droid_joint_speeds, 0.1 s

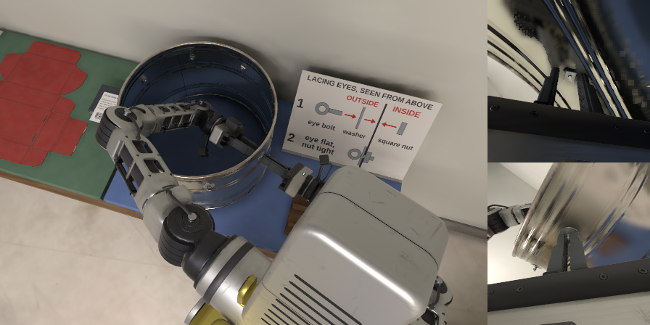R joints 56 3 -94 75 5 21 -87, 358 259 204, -7 100 1, 74 6 -67, 6. L joints 64 76 -107 81 6 83 92, 356 293 206, 6 -100 0, 71 4 -71, 29. Torso joints 473. Base. Camera -7 46 1117, 32 25 -91, 64 -77 1

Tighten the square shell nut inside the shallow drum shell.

[0.00, 0.00, 0.00, 0.00, 0.00, 0.00, 0.00, 1.00, 0.00, 0.00, 0.00, 0.00, 0.00, 0.00, 0.00, 0.74, 0.000, 0.000, 0.000, 0.00]
